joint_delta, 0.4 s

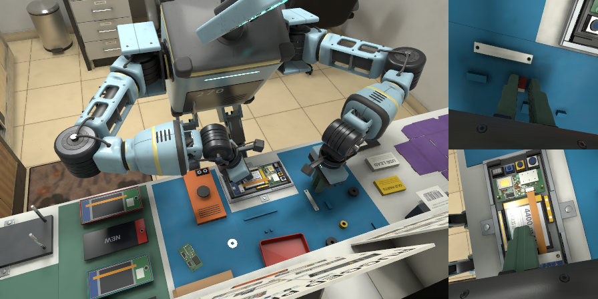R joints 118 37 -87 121 92 -62 -9, 418 -21 32, -1 50 -86, 100 3 0, 0. L joints 134 38 -104 106 98 -81 -22, 499 165 21, 0 -1 -100, -100 -2 0, 15. Torso joints 339. Base. Camera 882 -269 770, -60 22 -77, 30 95 4

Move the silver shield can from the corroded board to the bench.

R493493493495492505501501 L538450523501568469546511 T498 B500500500
